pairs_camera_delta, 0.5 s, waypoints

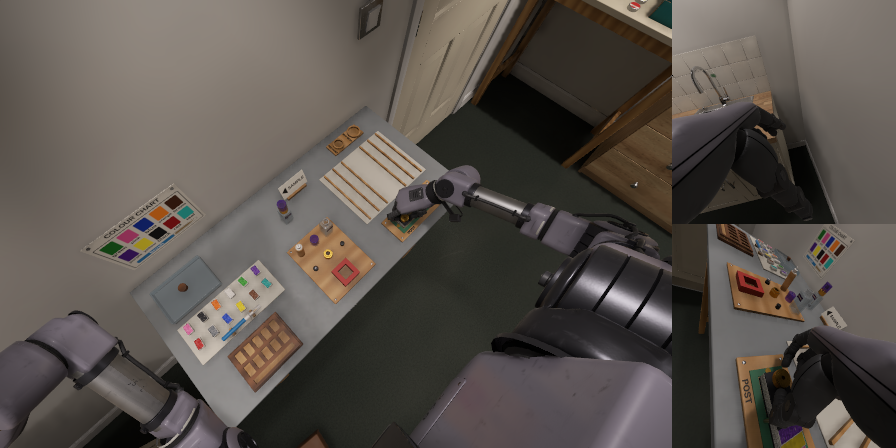R 209 -20 923, 0 36 93, -100 2 -1, 18, tips 15 23 108, 23 69 110, 5 43 74, -11 40 66, -27 38 59. L -526 281 483, -38 16 91, 61 -70 38, 96, tips 15 12 123, 26 -105 124, 5 -106 125, -16 -106 122, -40 -102 103. Base. Camera 887, 0 -36 -93

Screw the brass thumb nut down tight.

R: position x=+1 y=+1 z=+3 rotation rx=-0.4 ry=+1.1 rz=+2.8 grip=-9 thumb thumb_x=+0 thumb_y=+4 thumb_z=+0 index index_x=-1 index_y=-8 index_z=+0 middle middle_x=+0 middle_y=+0 middle_z=+0 ring ring_x=+0 ring_y=+0 ring_z=-1 little little_x=+0 little_y=+0 little_z=+0 | L: position x=+0 y=+0 z=+0 | base forward=+0 left=+0 turn_left=+0.0
